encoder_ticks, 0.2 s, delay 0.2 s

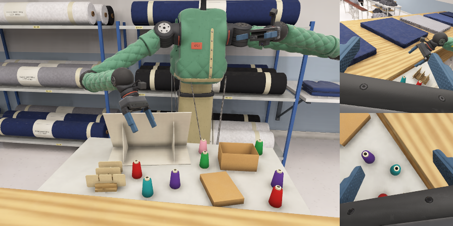R joints 40 54 -38 106 -111 65 -27, 827 -316 295, 46 42 -78, 83 -51 21, 110. L joints 73 64 -66 136 36 -26 -132, 671 108 612, 64 -76 -7, -76 -64 -10, 110. Torso joints 850. Base. Camera 1626 -236 653, -93 2 -36, 2 100 0
2501,2662,1612,3257,790,2790,1744,110,2873,2780,1300,3599,2455,1757,541,110,850,0,0,2048

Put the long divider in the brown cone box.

2611,2671,1441,3206,835,2805,1650,110,2874,2781,1300,3600,2456,1757,541,110,849,0,0,2048
